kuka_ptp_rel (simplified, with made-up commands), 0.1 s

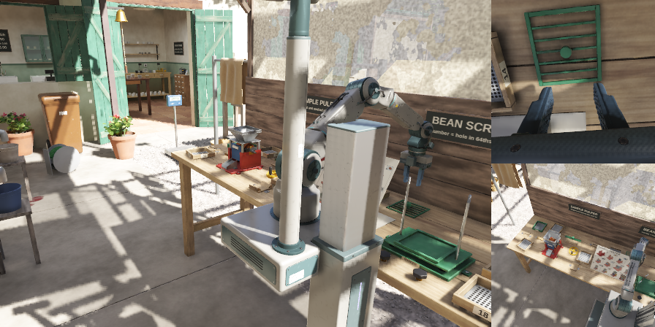R joints 81 53 -19 71 19 58 -15, 40 -637 140, 0 -1 -100, -100 -4 0, 45. Torso joints 570. Base. Camera -671 696 652, 78 -54 -31, -56 -83 0

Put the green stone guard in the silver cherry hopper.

PTP_REL {A1 0.00, A2 0.27, A3 0.08, A4 0.08, A5 0.08, A6 -0.34, A7 -0.02}
